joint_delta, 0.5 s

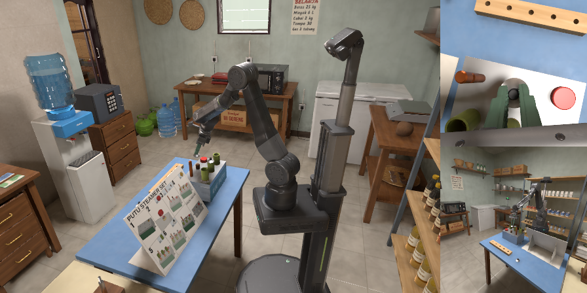R joints 43 36 88 22 39 128, 450 -373 242, 39 -4 -92, -11 -99 0, 13. Torso joints 515. Base. Camera 368 1012 998, -3 -88 -47, -100 6 -4

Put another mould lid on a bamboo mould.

R425406680446373690488 B500500500
